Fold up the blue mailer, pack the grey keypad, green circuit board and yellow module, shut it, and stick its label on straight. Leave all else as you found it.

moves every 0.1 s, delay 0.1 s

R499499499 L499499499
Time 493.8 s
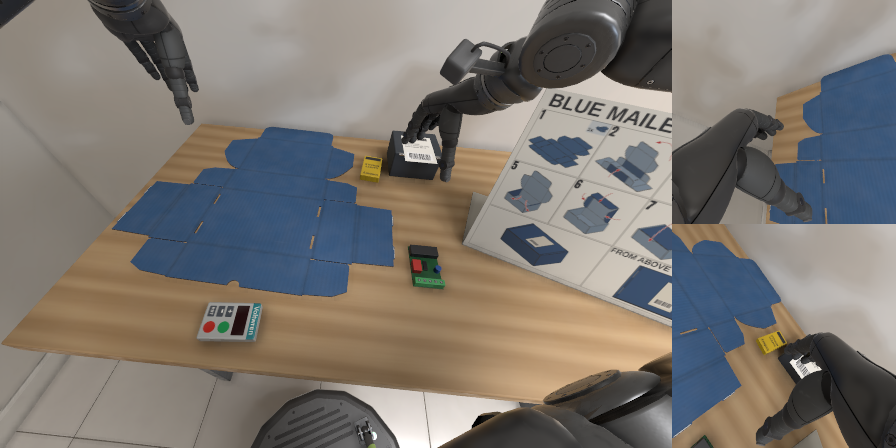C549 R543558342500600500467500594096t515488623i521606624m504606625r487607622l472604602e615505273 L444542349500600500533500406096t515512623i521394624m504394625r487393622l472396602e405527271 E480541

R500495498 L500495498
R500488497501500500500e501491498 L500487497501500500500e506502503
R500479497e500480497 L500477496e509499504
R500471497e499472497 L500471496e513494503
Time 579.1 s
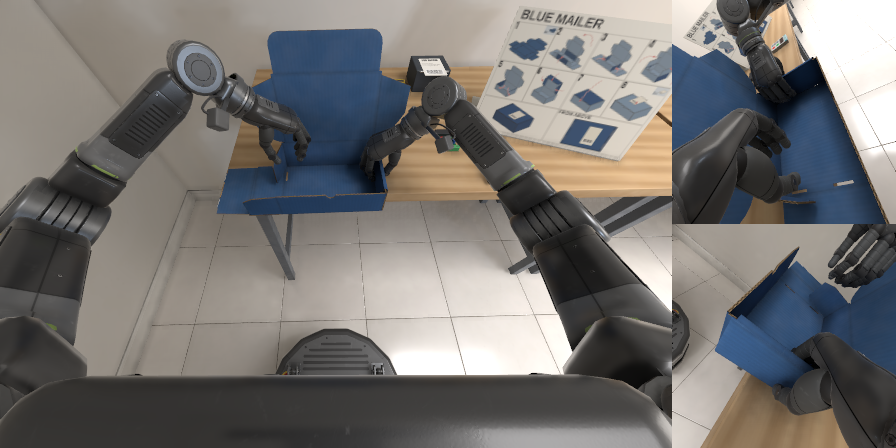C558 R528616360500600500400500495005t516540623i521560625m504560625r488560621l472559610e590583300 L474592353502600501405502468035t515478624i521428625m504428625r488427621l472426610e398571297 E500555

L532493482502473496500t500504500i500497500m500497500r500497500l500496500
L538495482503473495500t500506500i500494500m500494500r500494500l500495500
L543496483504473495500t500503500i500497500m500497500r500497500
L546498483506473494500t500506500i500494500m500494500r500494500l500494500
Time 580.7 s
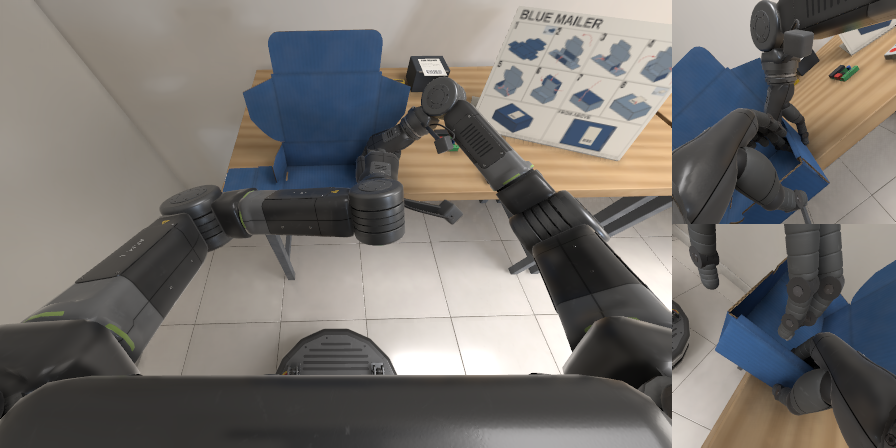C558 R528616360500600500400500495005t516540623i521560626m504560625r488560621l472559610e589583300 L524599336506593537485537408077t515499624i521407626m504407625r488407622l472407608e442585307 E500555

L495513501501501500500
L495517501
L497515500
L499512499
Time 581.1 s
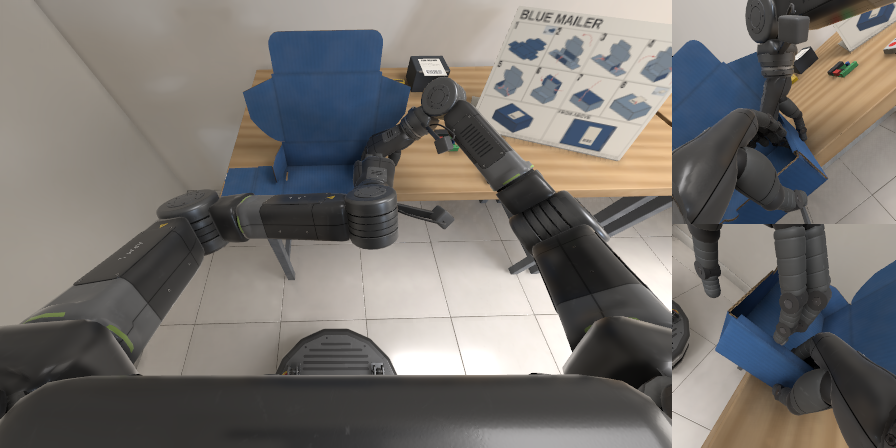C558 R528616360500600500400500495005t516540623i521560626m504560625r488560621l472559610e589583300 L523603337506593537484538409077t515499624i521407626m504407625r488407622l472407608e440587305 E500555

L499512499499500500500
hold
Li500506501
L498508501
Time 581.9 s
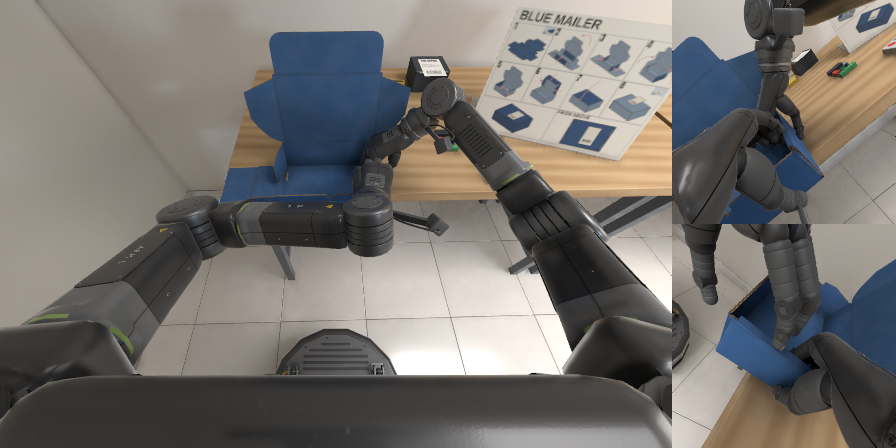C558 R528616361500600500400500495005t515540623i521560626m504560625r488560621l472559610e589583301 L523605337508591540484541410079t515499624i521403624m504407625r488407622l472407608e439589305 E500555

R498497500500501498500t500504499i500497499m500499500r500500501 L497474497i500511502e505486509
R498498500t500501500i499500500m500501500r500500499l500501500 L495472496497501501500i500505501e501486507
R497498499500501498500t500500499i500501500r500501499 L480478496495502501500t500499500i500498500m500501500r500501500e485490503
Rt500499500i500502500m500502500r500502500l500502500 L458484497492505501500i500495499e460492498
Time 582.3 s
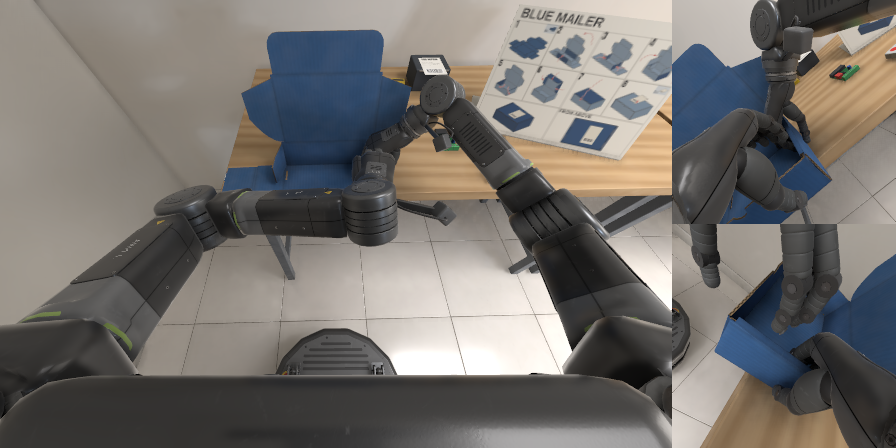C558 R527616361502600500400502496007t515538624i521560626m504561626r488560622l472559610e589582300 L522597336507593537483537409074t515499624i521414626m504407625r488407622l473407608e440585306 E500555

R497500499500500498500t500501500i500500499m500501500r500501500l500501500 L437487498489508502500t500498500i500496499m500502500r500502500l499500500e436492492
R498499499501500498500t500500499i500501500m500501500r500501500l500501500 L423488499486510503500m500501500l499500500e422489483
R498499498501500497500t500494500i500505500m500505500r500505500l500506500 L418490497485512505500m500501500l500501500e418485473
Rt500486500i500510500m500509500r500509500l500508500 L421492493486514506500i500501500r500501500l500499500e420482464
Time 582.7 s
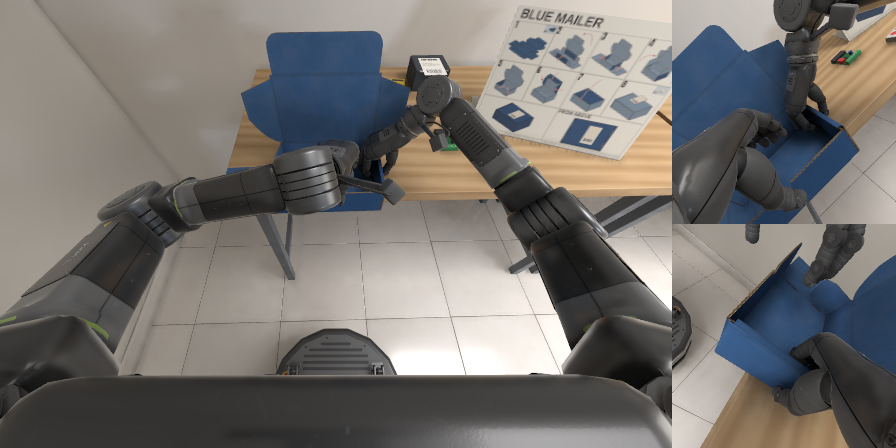C558 R527616361504600500400504496009t515538624i521562626m504562625r488562621l473561610e588582301 L501592335507597523474524406074t515498624i521409625m504409625r488408622l472408608e418581304 E500555

R500499498500500498500t500492501i500503500m500504500r500504500 L421495485487519507500t500499500m500501500r500501500l500499500e421478453
R500500498500500498500t500491501i500505500m500506500r500507500l500508500 L418498475487523508500m500501500r500501500
R499500497500500497500i500502500r500504500l500505500 L419501469488526508500t500496500i500501500r500501500
Rt500492500i500507500m500507500r500507500l500508500 L428504466489525507500t500498500m500501500r500501500
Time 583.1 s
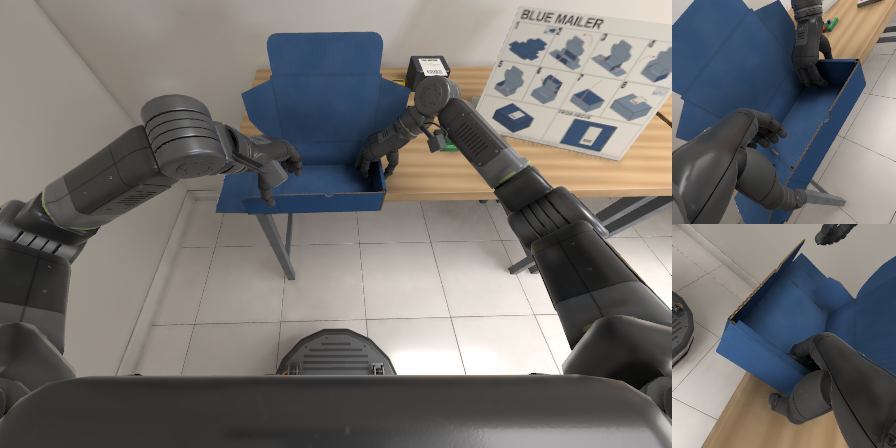C558 R527616360507600501400507496028t515526624i521568626m504569625r488569622l473570610e588581301 L469591329500600504450504413072t515497624i521410625m504410625r488409622l472409609e387573286 E500555

R499499497500500498500t500497500i500502500m500502500r500502500l500503499 L448511470492519504500t500497500i500501500r500502500l500501500
Rt500494500i500506500m500506500r500506500l500506499 L470520478495511502500t500499500i500502500m500502500
R500500498500500499500t500497500i500503500m500503500r500503500l500503500 L488532485499505499500t500498500i500501500m500501500r500503500l500502501
R500500498t500493500i500507500m500506500r500507500l500505500 L497544490503502497500t500493500i500503500m500502500r500502500
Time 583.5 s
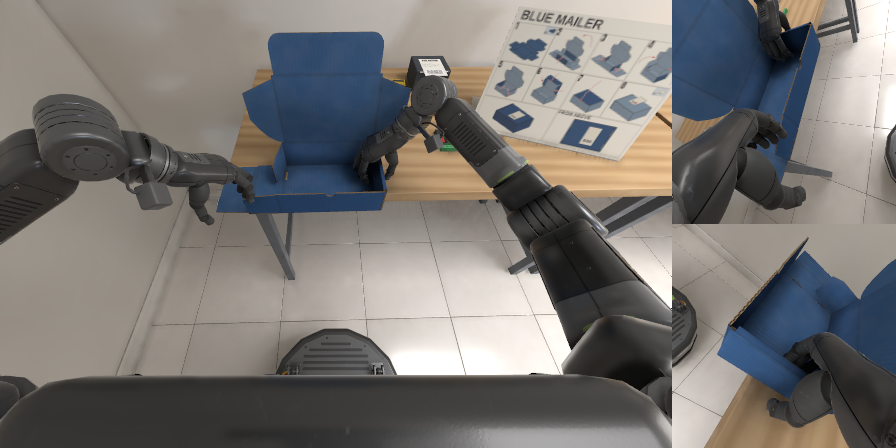C558 R527616360510599501401510496040t515520625i521574626m504576626r488576622l473577609e589581302 L447595318494600494429492430068t515494624i521411625m504411625r488411622l472410609e370565263 E500555

R499501498t500497500i500502500m500502500r500502500l500502500 L499540493504500497500t500499500i500502500m500502500
R498503497t500493500i500506500m500506500r500506500l500506500 L500522495502500498500
R498504497t500497500i500503500m500503500r500503500l500504500 L501505498
R498505498t500493500i500507500m500506500r500506500l501503501
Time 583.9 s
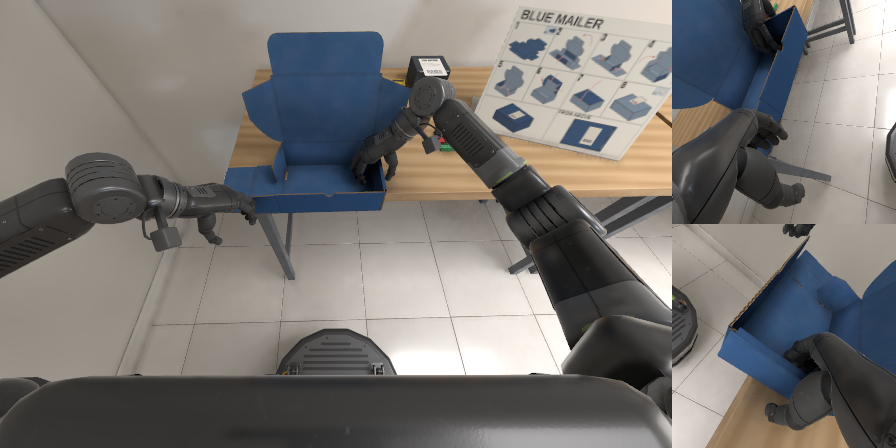C558 R526617359511599501401511496052t515514625i521580626m504581626r488582622l473583609e588581302 L446609315498600498428497431063t515491624i521414625m504413625r488413622l472411609e367565254 E500555

R498505498
Ri500509500l500503500
Ri500510499m500503500
R500505499i500510499m500503500
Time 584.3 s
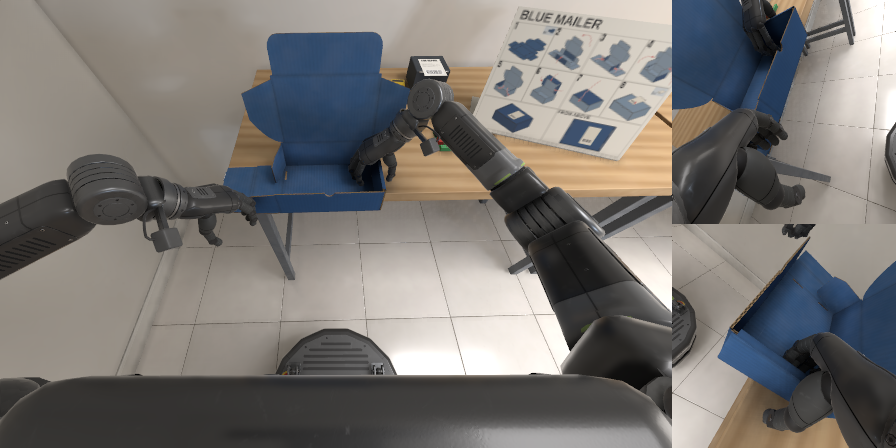C558 R525617359510600501401510496061t515507625i521581626m504586625r488587622l473587610e588582302 L446609315498600498428497431064t515492624i521414625m504413625r488413622l472411609e367565254 E500555

Ri500508499
hold
Ri500506500
L501499501
L502499502
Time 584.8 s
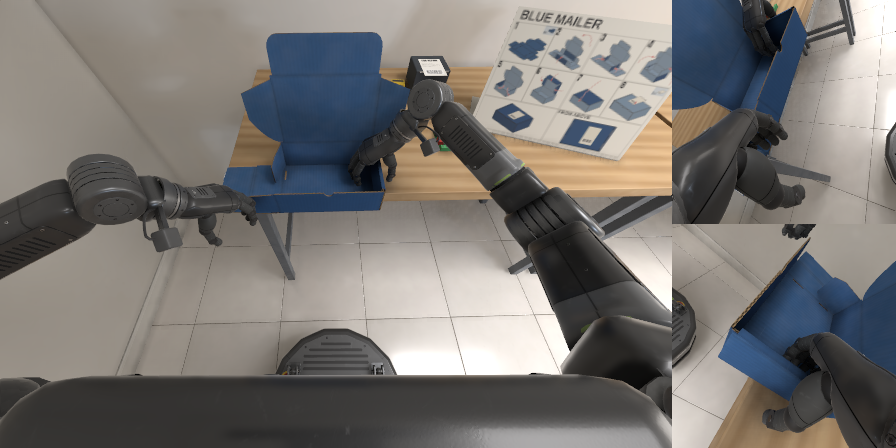C558 R525617359509600501401509496065t515507625i521587625m504586625r488587622l473588609e588582302 L446609315498600498428497431064t515492624i521414625m504413625r488413622l472411609e367565254 E500555

hold
Ri501505500
hold
Rm499502501
hold
R500507499i500504501
R500509499
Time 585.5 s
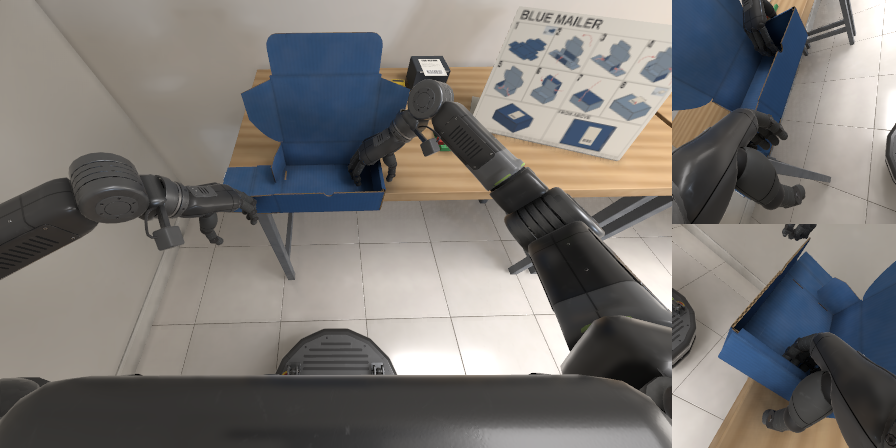C558 R525617359509600501400509496065t515507625i521588625m504586625r488587622l473588609e588582302 L447609316498600498428497431064t515492624i521414625m504413625r488413622l472411609e367566255 E500555

R500511499
R501512499
hold
hold
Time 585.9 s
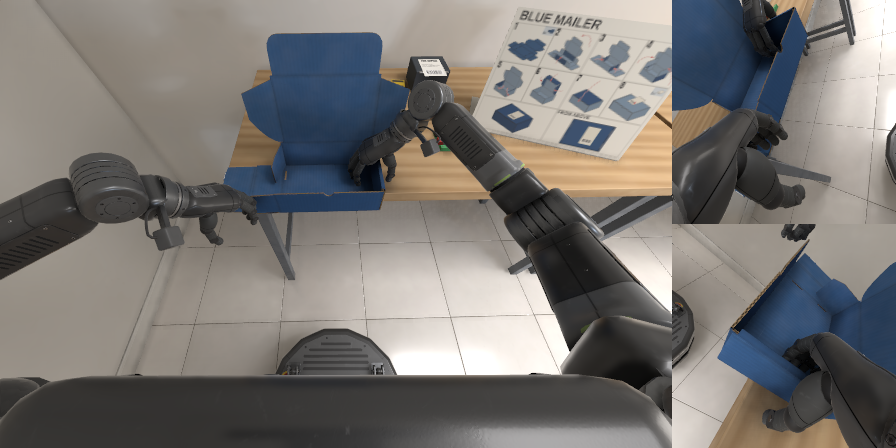C558 R525617359508600501400508496065t515507625i521586626m503587625r488587622l473588609e588582302 L447609316498600498428497431064t515492624i521414625m504413625r488413622l472411609e367566255 E500555

Rm501502501 L498506510502493499500
R501513500 L497511520503487498500
Ri500505499 L500509529502485498500
Ri500505499 L504502533501485499500
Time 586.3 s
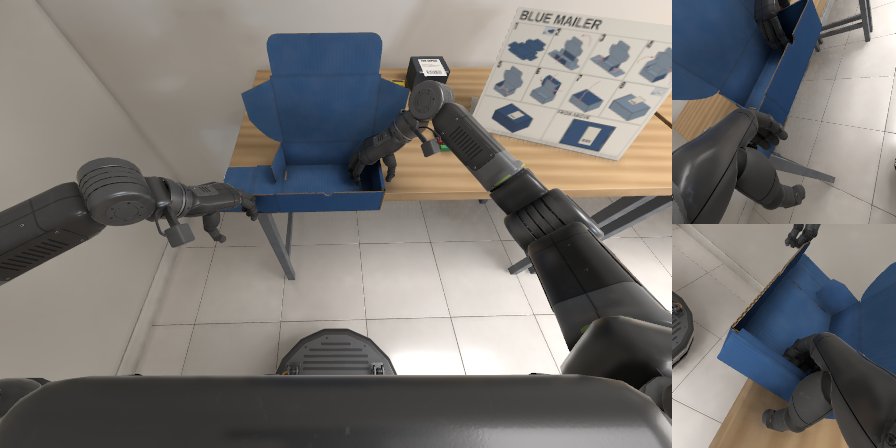C558 R525617360507600501400507496065t515507625i521586626m504586626r488587622l473588609e588583302 L446612321500600500436500423064t515492624i521414625m504413625r488413622l472411609e368567255 E500555

R502513499 L509498534500484500500
R502513499 L514498531500482500500
L525499524500476500500
L534498518500471501500
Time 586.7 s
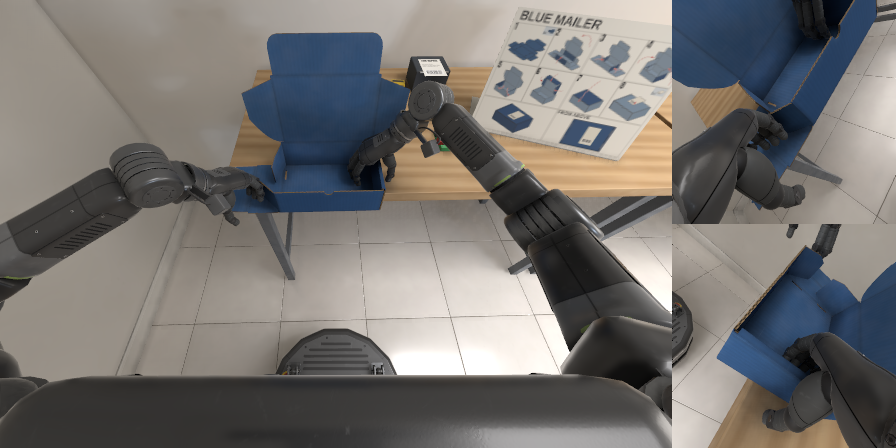C558 R525618360507600502400507496064t515507625i522586625m504586625r488587622l473588609e588583302 L450611333501600500456500410064t515492624i521414625m504414625r488413622l472411609e374575265 E500555

Ri499506500m500504501 L541498510500469501500e546528548
L542498503500472500500i500499500
L540499494501479500500
Ri499506500 L535500488500486501500
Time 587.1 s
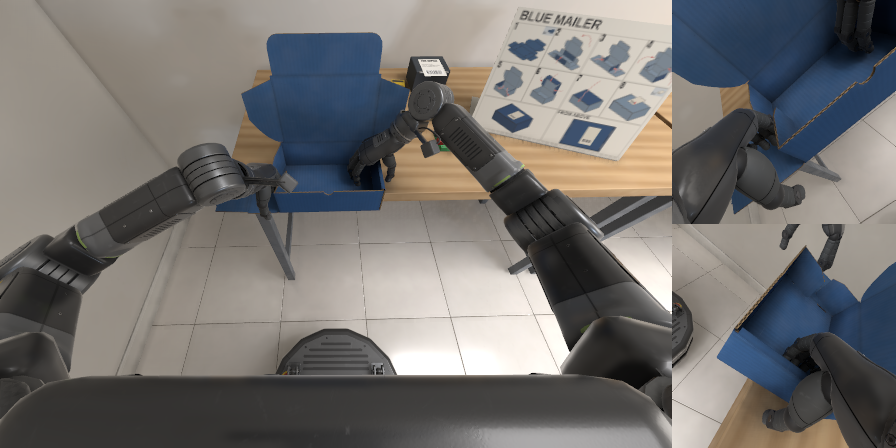C558 R525618360507600501400507496065t515507625i522586625m504586625r488587622l473588609e588583302 L465611336501600500494500400064t515493624i521414625m504413625r488413622l472411609e390586282 E500555

L524500487500493501500i500499500
L511500491500500500500t500501500r500499500l500499500
Ri499506501 L486501503499511500500
L464500515499521500500t500502500i501499500m500498500r500498500l500498499
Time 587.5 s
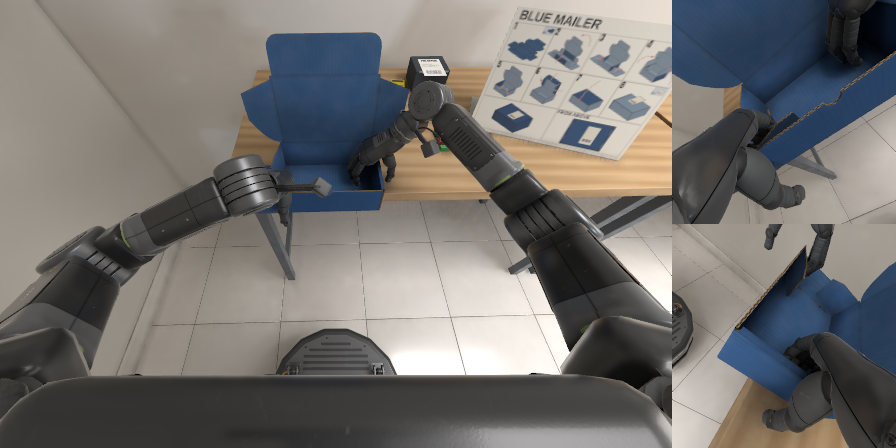C558 R524618359507600501400507496065t515507625i521587625m504587625r488587622l473588609e587583302 L472611332500600501501501400065t515493624i521412625m504413625r488413622l472411609e401591289 E500555

L450500516499528500500
L448499510501533499500t500502500i500498500m500498500r500498500l500497499
Ri499505500 L451498509504534498500i500499500
Rm501502501 L455497511508532496500t500502500i500499500m500498500
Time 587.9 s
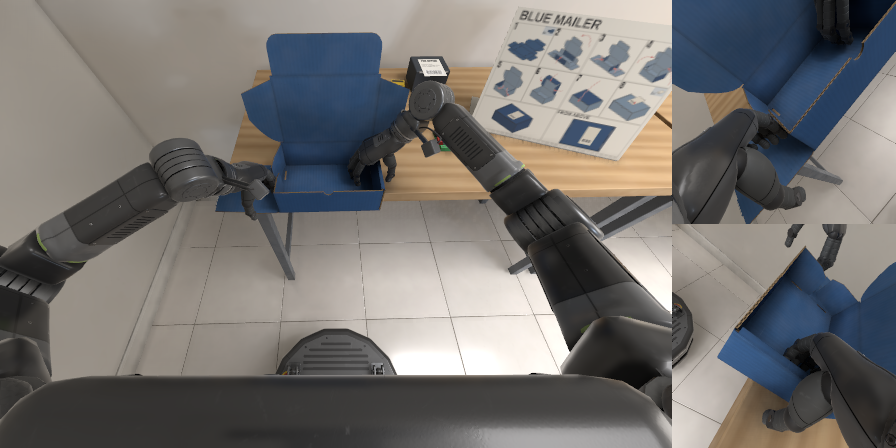C558 R525617360507600501400507496065t515507625i521586626m504587625r488587622l473588609e588583302 L455611337500600500463500407069t515495624i521411625m504411625r488411622l473411609e383582276 E500555

L459497510510528493500m500499500r500499500
L460498507512526491500t501500500
Ri499506499 L462498503511523489500t500501500l500499500
Rm500502501 L463499499510521489500m500499500
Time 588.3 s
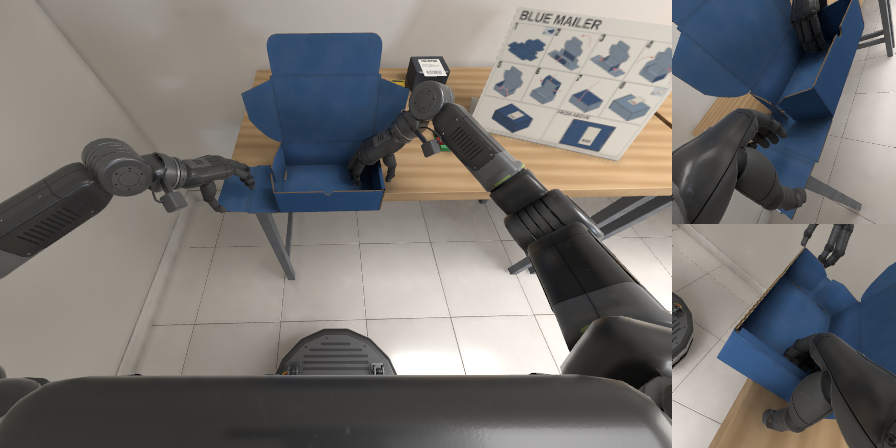C558 R525617360507600501400507496065t515507625i521586626m504587626r488587622l473588609e588583302 L439610340512599512432517429071t515496624i521410625m504410625r488410622l472409608e370571259 E500555

L464499497509519489500t500501500
L462500493509520488500i500499500r500499500l500499500e497503481
Ri499507500 L458501490509522485500e501516485
L456506487510522481500e506527492
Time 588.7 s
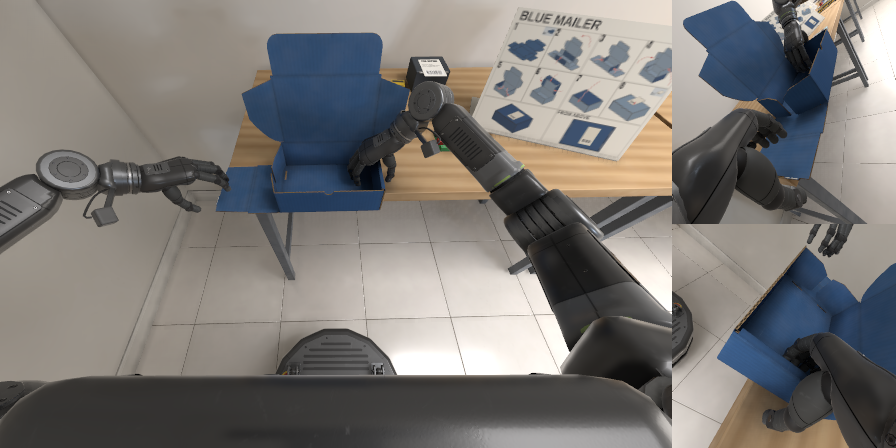C558 R525618360507600502400507496065t515507625i521586625m504587625r488587622l473588609e588583302 L424610338531593518420536452072t515497624i521410625m504410625r488409622l472407608e366566249 E500555

L457516487510520479500e511534501
L464531489508516479500e517542511
Ri499507500 L476548493506512481500e525548521
Ri499508500 L488558496504509483500
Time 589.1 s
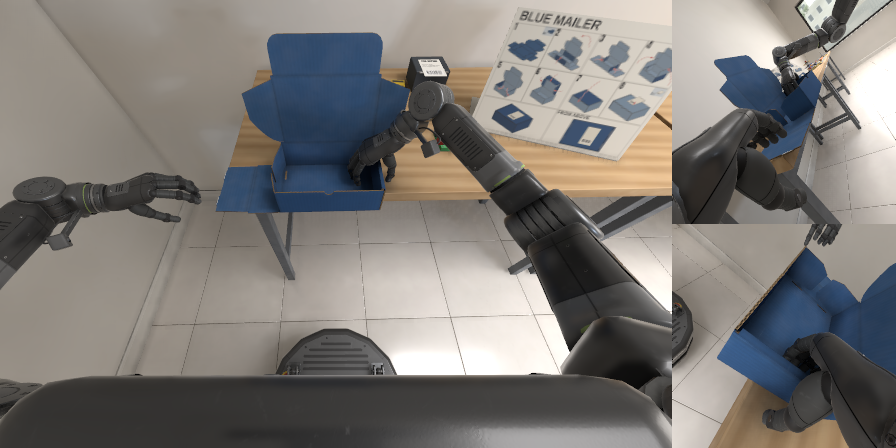C558 R525617360507600502400507496064t515507625i521586625m504587625r488587622l473588609e588583302 L409617334559578519425562477072t515497624i521410625m504409625r488409622l473408608e370578248 E500555

Rm501502501 L507559499503508486500
L524556501502506488500
L535537503501504493500
L535517502
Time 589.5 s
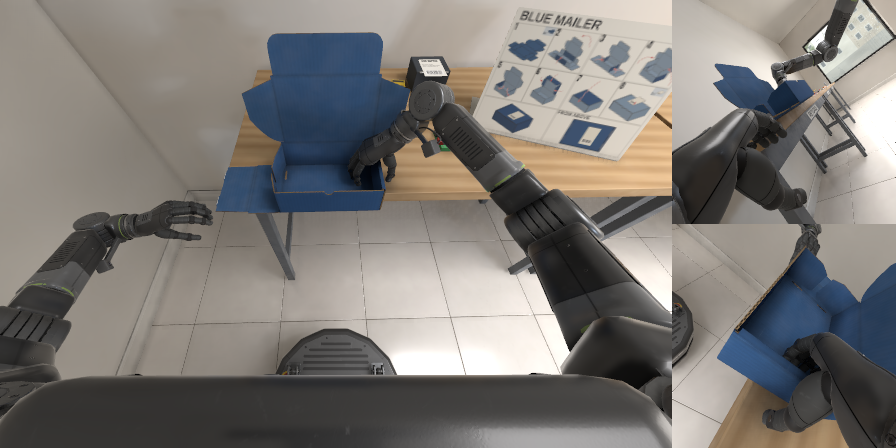C558 R525617360507600501400507496065t515507625i521586626m504587625r488587622l473588609e588583302 L412639333575565517437576486072t515497624i521410625m504409625r488409622l473409608e383596259 E500555

L523503501
Ri498508499 L511500501
hold
Ri499508499
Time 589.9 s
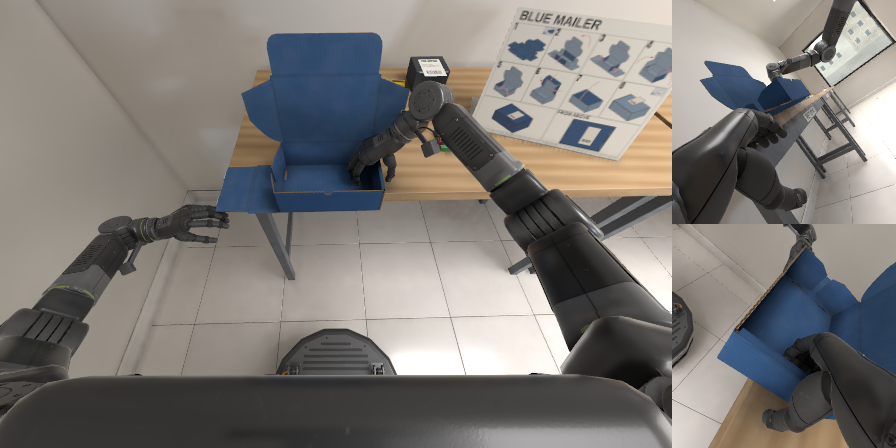C558 R525618360507600501400507496065t515507625i521587625m504587625r488587622l473588609e588583302 L420641333575564516437577486072t515497624i521410625m504409625r488409622l473409608e386600259 E500555

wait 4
Ri500506500 L501500501
Rm500502502
Ri500505501
hold
Ri500505500m499502501
L501494501
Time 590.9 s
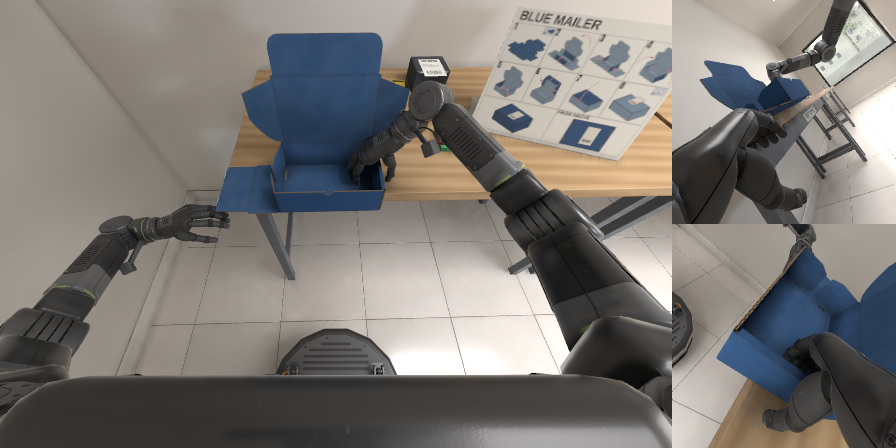C558 R525617360507600502400507496065t515507625i521587626m504586626r488587622l473588609e588583302 L420641333575564516437577487072t515497624i521410625m504409625r488409622l473409608e386600259 E500555

L501482501500501500500
Ri501504500 L501470501
L503464501
L506464501
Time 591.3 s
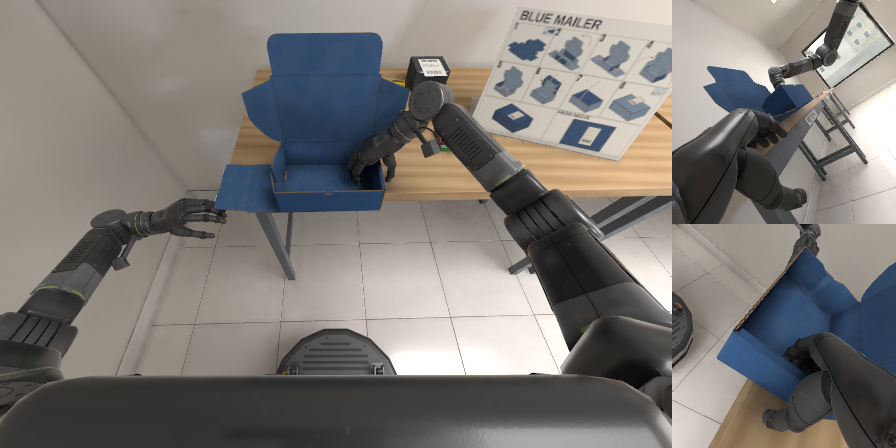C558 R525618360507600501400507496065t515507625i520588625m504586625r488587622l473588609e588583302 L420633333575564516437577487072t515497624i521410625m504410625r488409622l473409608e384598257 E500555

Rm499503501 L509463501
L514461503500501501500
L519460506500503503500
Ri501503500 L522460511499504505500
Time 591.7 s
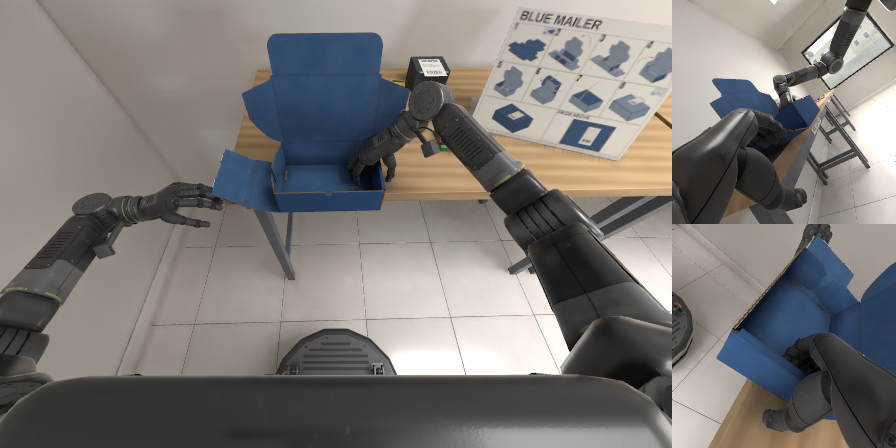C558 R525617360507600501400507496065t515507625i520587625m504586625r488587622l473588609e588583302 L424619334574565515436576488072t515497624i521410625m504410625r488409622l473409608e379594253 E500555

L525461518498504508500m500498500
Ri502503500 L527463524498504512500m500498500
L530464528498504515500
L535465529498506518500t500497500i500501500m500501500r500502500l500501500
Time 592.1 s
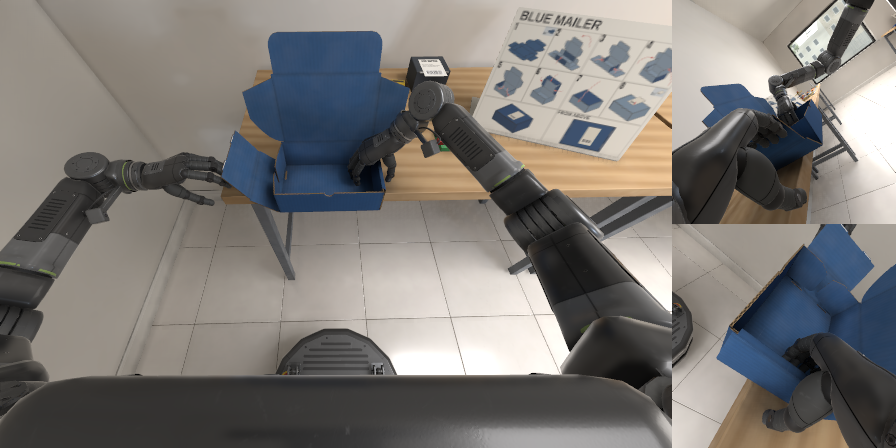C558 R525618360507600501400507496065t515507625i521587625m504586625r488587622l473588609e588583302 L433604340566574509426567490072t515497624i521409625m504410625r488409622l473409608e378589260 E500555

L539466527499507520500t500493500i500503500m500502500
Ri502502500 L543471524499507521500t501485500i500507500m500504500r500504500l500502500
L544478522499504521500t501477498i499513500m500507499e522477546
Rm498504501 L545487519499502519500t501484499i500510500r500504500l499500499e523480540
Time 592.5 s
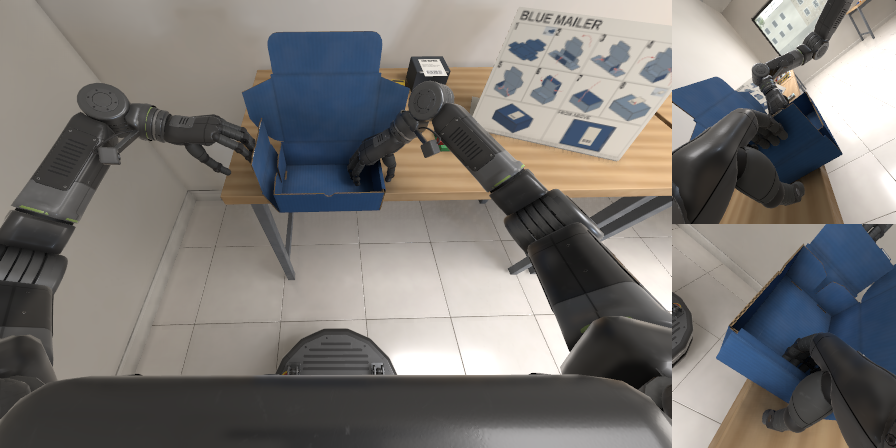C558 R525618360507600501400507496065t515507625i521587625m505586625r488587622l473588609e588583302 L448593350544590502410544496056t515486624i521415625m504415625r488412622l474414610e384581278 E500555

L542495514500501514500t499509500i500499500m500500501l499499499e522487531
L538503509500500509500t499514501i500496500m500498501r500503500e519496521
L532511504m499497501l499498499
L525518501500500500500t500502500i500499500m499500500r500503500l499498499
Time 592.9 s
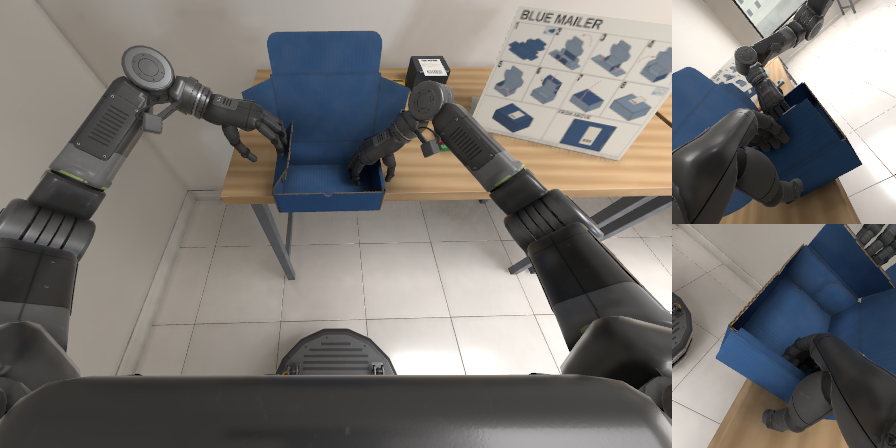C558 R524617360507600502400507496066t515507625i521587625m503587625r488587622l473588609e588583302 L462592355528596501404528497053t515487624i521420625m504418625r488416622l474417611e393575291 E500555

Ri501501501 L518523501500500497500l499498499
L511521501500500496500
L505512500i500497500m500499501
Rm500502501
